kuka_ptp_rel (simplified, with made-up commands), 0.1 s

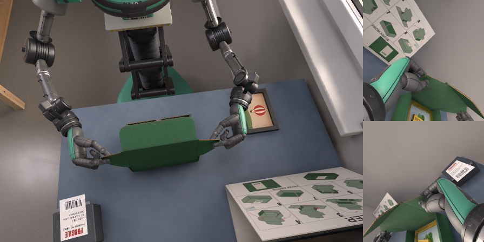R joints 35 37 -26 98 57 -24 82, 653 -121 998, 37 93 -6, 92 -38 -13, 0, tips 15 41 124, 16 55 125, 6 43 74, -10 40 65, -21 39 59. L joints 27 21 1 96 65 -43 55, 652 193 997, 40 -92 -5, -90 -40 14, 0, tips 15 -37 124, 17 -54 126, 6 -43 74, -10 -41 66, -21 -39 60. Torso joints 226. Base. Camera 844 66 1626, -40 6 -92, 15 99 0

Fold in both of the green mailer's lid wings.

R: PTP_REL {A1 -3.54, A2 -4.33, A3 2.93, A4 3.70, A5 -10.22, A6 -3.85, A7 4.51}
R: GRIP(0.1)
R: SET_thumb({thumb_x 0.6, thumb_y 2.6, thumb_z -1.7})
R: SET_index({index_x 0.6, index_y -2.1, index_z -1.3})
R: SET_ring({ring_x 0.0, ring_y 0.0, ring_z -1.5})
L: PTP_REL {A1 -2.56, A2 -2.26, A3 0.47, A4 4.00, A5 -8.76, A6 0.16, A7 5.74}
L: GRIP(0.1)
L: SET_thumb({thumb_x 0.9, thumb_y -4.2, thumb_z -1.8})
L: SET_index({index_x 0.8, index_y 4.6, index_z -2.5})
L: SET_ring({ring_x 0.0, ring_y 0.0, ring_z -1.0})
L: SET_little({little_x -0.1, little_y 0.0, little_z -1.2})
